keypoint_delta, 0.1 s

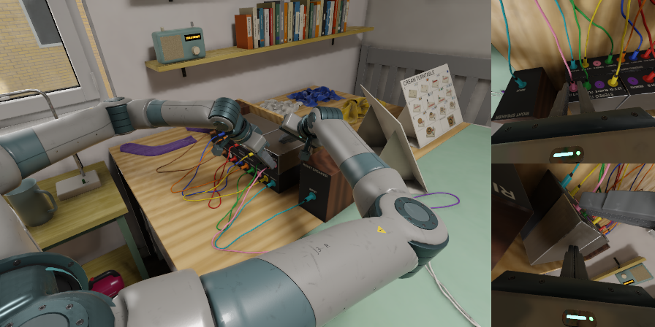R 104 416 816, -30 56 77, -84 -54 7, 0. L 47 462 740, 45 82 35, -61 0 79, 21. Base. Camera 595, -3 53 85, 100 7 0

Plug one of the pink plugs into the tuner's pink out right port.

R506474486513514493487497497 L492483475507502494503501491 B500500500
